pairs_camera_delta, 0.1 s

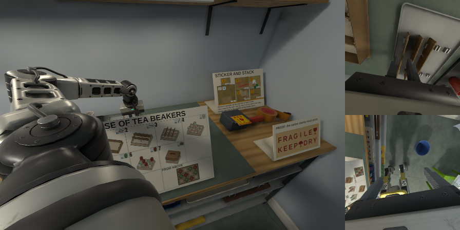R 365 121 42, 0 80 59, 61 47 -63, 110. L -208 32 703, -4 72 69, -95 18 -25, 22. Base. Head 52 36. Camera 521, 0 -80 -59

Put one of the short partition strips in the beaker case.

L: position x=-2 y=+0 z=+8 rotation rx=+0.0 ry=-0.1 rz=+0.0 | base forward=+0 left=+0 turn_left=+0.0
